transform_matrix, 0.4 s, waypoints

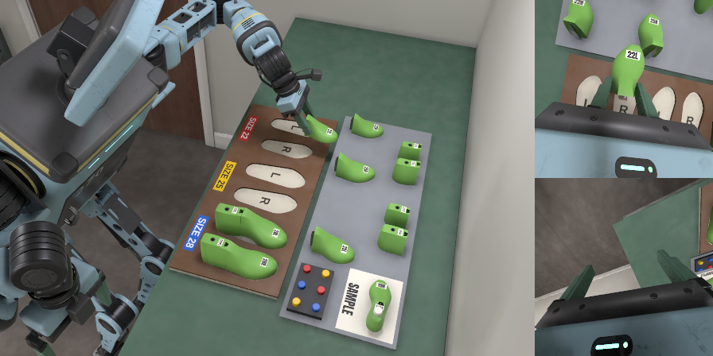R 401 -372 298, 0 0 -100, 0 100 0, 110. L 444 436 104, 50 9 -86, 17 -99 0, 40. Base. Camera 851 -580 1099, -31 59 -74, 88 47 0
right matrix: -1.000 0.000 0.000 0.401 0.000 1.000 0.001 -0.372 0.000 0.001 -1.000 0.298; gripper: 0.110
left matrix: 0.850 0.169 0.499 0.444 0.144 -0.986 0.089 0.436 0.507 -0.004 -0.862 0.104; gripper: 0.040
base: 0.000 0.000 0.000

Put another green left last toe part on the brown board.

right matrix: -1.000 0.000 0.001 0.401 0.000 1.000 0.000 -0.372 -0.001 0.000 -1.000 0.298
left matrix: 0.851 0.171 0.497 0.381 0.145 -0.985 0.090 0.489 0.505 -0.004 -0.863 0.091; gripper: 0.029
